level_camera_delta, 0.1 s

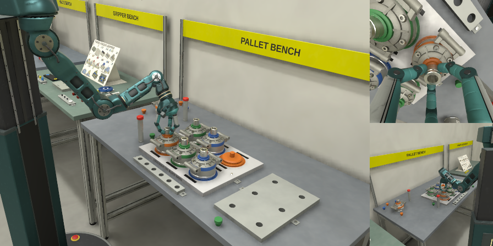R -61 664 1379, 1 100 3, -76 -1 65, 24, tips 0 -18 152, 19 11 151, -18 10 152. Base. Camera 764, 1 41 91, 100 -2 0

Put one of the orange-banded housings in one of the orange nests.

R499503500500500500485t500528483i466482475m534480474
